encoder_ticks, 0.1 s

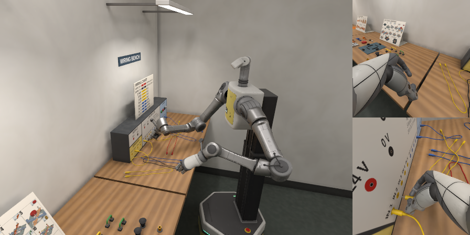R joints 31 7 -27 76 -13 -97 155, 717 -212 54, 63 9 -77, -31 -88 -36, 0, tips 18 39 122, 19 62 124, 7 49 68, -11 47 61. L joints -19 58 -4 136 23 -53 91, 482 396 184, 35 -49 -80, -82 -58 0, 12, tips 16 -30 122, 18 -71 123, 6 -47 80, -11 -43 71. Torso joints 804. Base. Camera 557 1475 932, -3 -93 -37, -100 3 2
2405,2132,1744,2918,1900,944,3812,0,18,39,122,19,62,124,7,49,68,-11,47,61,1828,2706,2002,3597,2305,1443,3083,12,16,-30,122,18,-71,123,6,-47,80,-11,-43,71,804,0,0,2048

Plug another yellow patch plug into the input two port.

2405,2132,1745,2916,1900,946,3812,0,20,44,120,20,56,121,7,49,69,-11,46,60,1828,2706,2002,3597,2305,1443,3083,13,16,-30,122,18,-71,123,6,-47,79,-11,-43,71,804,0,0,2048
